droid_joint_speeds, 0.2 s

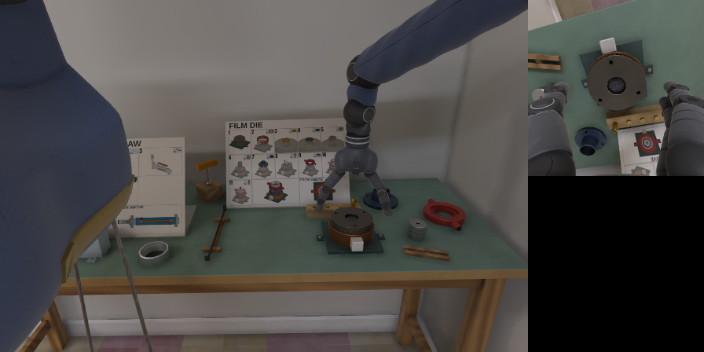R joints 88 67 -116 103 -63 -8 43, 633 -531 927, 0 0 -100, 15 99 0, 152, tips 0 -92 176, 15 90 178, -15 90 178. Torso joints 908. Base. Camera -254 -434 1410, 90 15 -41, 15 -99 -4

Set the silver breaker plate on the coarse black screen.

[0.06, 0.03, 0.04, 0.06, -0.10, 0.02, 0.04, 0.01, 0.000, 0.042, 0.000, 0.000, -0.026, 0.000, 0.000, -0.033, -0.001, 0.001, 0.000, 0.000, 0.00]
